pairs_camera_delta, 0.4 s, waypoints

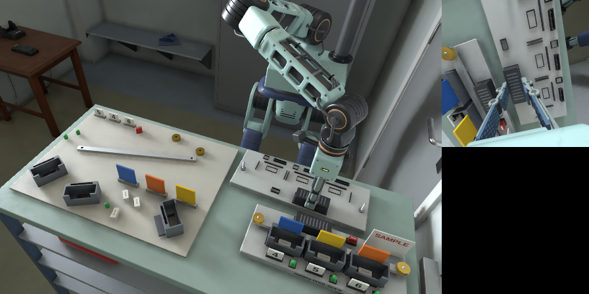R 246 131 859, -4 72 69, 41 -62 67, 33. Base. Camera 1616, 5 -72 -70

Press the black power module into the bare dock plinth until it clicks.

position x=-1 y=+11 z=+11 rotation rx=+0.6 ry=-0.1 rz=+0.0 grip=-33 | base forward=+0 left=+0 turn_left=+0.0
